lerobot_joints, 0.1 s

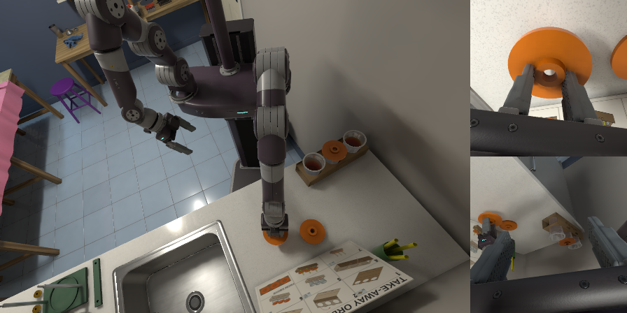R joints 11 13 3 143 -131 -42 30, 289 -118 346, -5 53 -84, -100 -9 1, 94. L joints 2 58 34 60 0 17 1, 551 203 80, 18 0 -98, -5 100 0, 37. Torso joints 969. Base. Camera 723 231 998, -48 -22 -85, -12 98 -18
{"right_j1.pos": 11.5, "right_j2.pos": 13.4, "right_j3.pos": 3.5, "right_j4.pos": 142.9, "right_j5.pos": -130.6, "right_j6.pos": -42.4, "right_j7.pos": 30.1, "right_grip.pos": 100, "left_j1.pos": 1.7, "left_j2.pos": 57.9, "left_j3.pos": 34.3, "left_j4.pos": 60.1, "left_j5.pos": 0.2, "left_j6.pos": 17.0, "left_j7.pos": 1.1, "left_grip.pos": 40, "t1.pos": 968.5, "forward.pos": 0.0, "left.pos": 0.0, "turn_left.pos": 0.0}

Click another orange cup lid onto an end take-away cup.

{"right_j1.pos": 11.3, "right_j2.pos": 13.5, "right_j3.pos": 3.5, "right_j4.pos": 142.8, "right_j5.pos": -130.5, "right_j6.pos": -42.3, "right_j7.pos": 30.3, "right_grip.pos": 100, "left_j1.pos": 3.7, "left_j2.pos": 43.8, "left_j3.pos": 41.8, "left_j4.pos": 74.0, "left_j5.pos": 0.7, "left_j6.pos": 11.0, "left_j7.pos": 2.0, "left_grip.pos": 29, "t1.pos": 968.5, "forward.pos": -0.2, "left.pos": -0.2, "turn_left.pos": 0.0}
